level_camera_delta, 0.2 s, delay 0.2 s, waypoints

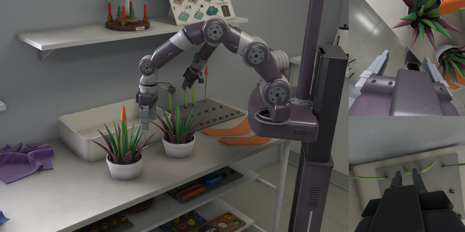R 91 773 2291, -31 87 38, 78 0 63, 32. L -84 638 1461, 0 100 0, 20 0 98, 94. Base. Camera 922, 1 39 92, 100 -2 0

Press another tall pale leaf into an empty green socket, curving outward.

R495505505501500500500 L501500499500500500500 B501500500
